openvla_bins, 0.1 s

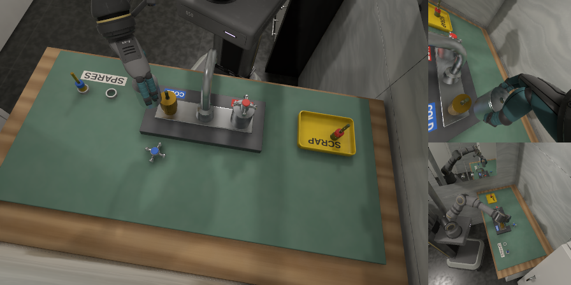R -144 -118 525, -5 38 92, 39 86 -33, 47, tips 13 9 105, 20 68 105, 5 69 105. Base. Camera 616, 5 -39 -92

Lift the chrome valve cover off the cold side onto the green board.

114 144 138 128 130 132 101 128 128 128 128 128 128 128 128 128 128 128 128
